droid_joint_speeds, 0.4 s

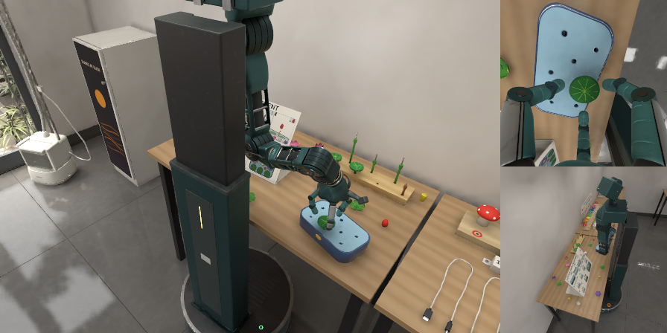R joints 106 3 113 39 -100 118, 54 -330 105, -1 -1 -100, -85 53 0, 67, tips 0 -42 152, 37 21 152, -36 21 152. Torso joints 759. Base. Camera -672 -555 845, 64 47 -61, 60 -80 1

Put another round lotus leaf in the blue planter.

[-0.41, -0.03, 0.24, -0.08, -0.01, 0.33, 0.46, 0.000, -0.003, 0.000, 0.000, 0.000, 0.000, -0.003, 0.002, 0.000, 0.000, 0.000, 0.000, 0.000]
